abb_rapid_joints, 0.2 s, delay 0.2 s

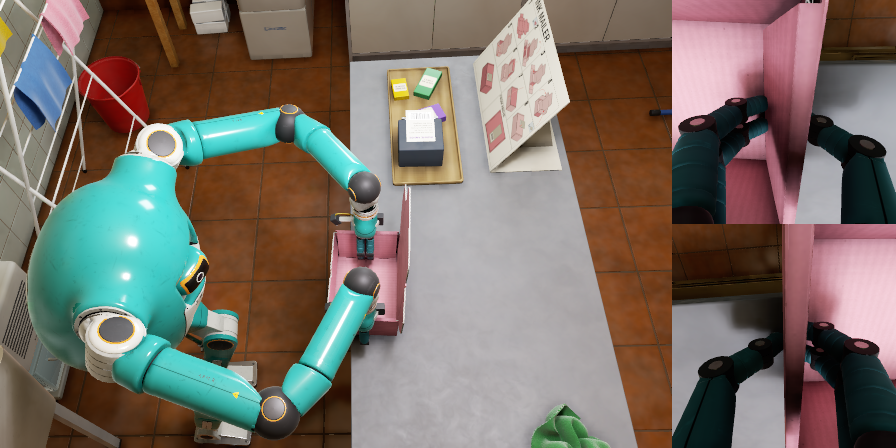R joints 92 44 -64 89 81 -92 -26, 529 -91 30, 0 1 -100, 1 100 1, 4, tips 0 -7 144, 12 15 146, -12 14 146. L joints 83 47 -52 91 77 -97 -37, 535 137 29, -1 -4 -100, 6 100 -4, 23, tips 0 18 144, 12 -22 146, -12 -21 146. Torso joints 424. Base. Camera 570 -673 1386, -7 54 -84, 100 2 -7
T_ROB_R: MoveAbsJ [92.5,44.2,-64.1,89.3,81.4,-91.9,-25.9], vmax, fine, tool0;
T_ROB_R: g_MoveTo 3.5;
T_ROB_R: Set_thumb [0.0,-6.5,143.7];
T_ROB_R: Set_index [11.5,14.6,146.2];
T_ROB_R: Set_middle [-11.5,13.6,146.4];
T_ROB_L: MoveAbsJ [83.3,47.3,-51.9,90.6,76.7,-97.1,-36.9], vmax, fine, tool0;
T_ROB_L: g_MoveTo 22.7;
T_ROB_L: Set_thumb [0.0,18.4,144.2];
T_ROB_L: Set_index [11.5,-21.6,146.5];
T_ROB_L: Set_middle [-11.5,-21.4,146.3];
Set_torso [424.4];
Set_base [0.0,0.0,0.0];

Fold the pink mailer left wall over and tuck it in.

T_ROB_R: MoveAbsJ [92.4,44.3,-64.1,89.3,81.4,-92.0,-25.9], vmax, fine, tool0;
T_ROB_R: g_MoveTo 0.0;
T_ROB_R: Set_thumb [0.0,12.1,132.9];
T_ROB_R: Set_index [11.5,-1.0,140.2];
T_ROB_R: Set_middle [-11.5,-2.5,139.6];
T_ROB_L: MoveAbsJ [82.1,48.8,-50.5,91.2,77.8,-96.0,-38.2], vmax, fine, tool0;
T_ROB_L: g_MoveTo 6.0;
T_ROB_L: Set_thumb [0.0,4.3,139.1];
T_ROB_L: Set_index [11.5,-7.8,142.6];
T_ROB_L: Set_middle [-11.5,-7.4,142.4];
Set_base [0.1,0.0,0.0];
